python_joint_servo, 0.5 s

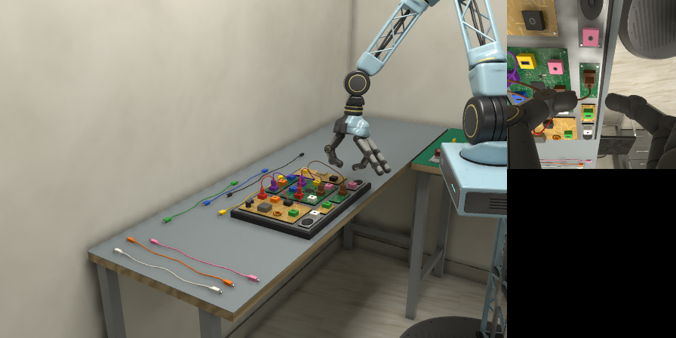R joints 80 32 59 137 -32 30 -151, 454 -154 121, 6 19 -98, -91 42 2, 33, tips 0 -29 158, 30 125 157, 0 27 160, -30 124 157. Torso joints 497. Base. Camera 443 1474 739, 18 -92 -36, -98 -19 -3
arm.servo_j([1.389, 0.559, 1.029, 2.393, -0.566, 0.530, -2.631])
arm.gripper.move(0.033)
arm.move_thumb(0.000, -0.029, 0.158)
arm.move_index(0.030, 0.125, 0.157)
arm.move_middle(0.000, 0.027, 0.160)
arm.move_ring(-0.030, 0.124, 0.157)
torso.move(0.497)
base.move(0.000, 0.000, 0.000)

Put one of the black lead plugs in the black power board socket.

arm.servo_j([1.394, 0.534, 1.042, 2.396, -0.559, 0.538, -2.627])
arm.move_thumb(0.000, -0.030, 0.158)
arm.move_index(0.030, 0.126, 0.157)
arm.move_middle(0.000, 0.026, 0.160)
